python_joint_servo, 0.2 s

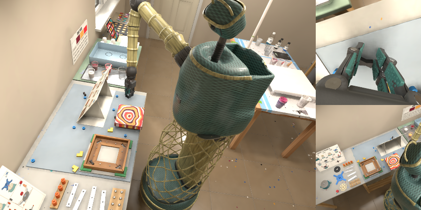R joints 137 59 -28 129 41 21 46, 316 -534 839, 0 1 -100, -54 84 1, 31. Torso joints 820. Base. Camera 761 792 2067, -35 -64 -68, -93 34 16
arm.servo_j([2.383, 1.032, -0.481, 2.253, 0.716, 0.366, 0.810])
arm.gripper.move(0.031)
torso.move(0.820)
base.move(0.000, 0.000, 0.000)

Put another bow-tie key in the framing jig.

arm.servo_j([2.460, 0.961, -0.543, 2.301, 0.738, 0.334, 0.829])
arm.gripper.move(0.000)
